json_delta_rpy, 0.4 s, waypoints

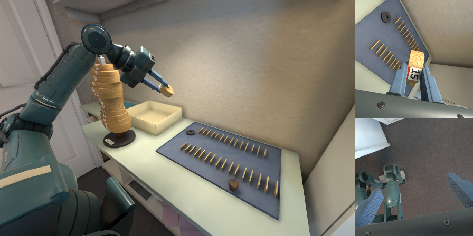R 300 -358 222, 0 0 -100, 0 -100 0, 110. L 396 405 331, 74 -24 -63, 39 -61 69, 21. Base. Head 42 26. Camera 97 62 428, 67 60 -44, 67 -74 0

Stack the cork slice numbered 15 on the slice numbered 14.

{"right": {"position": {"x": 0.1, "y": -0.1, "z": -0.1}}, "left": {"position": {"x": -49.1, "y": 121.5, "z": 76.1}, "rotation": {"roll": -15.2, "pitch": -14.1, "yaw": 15.7}, "grip": 0.14}, "head": {"pan": -0.1, "tilt": 0.0}}
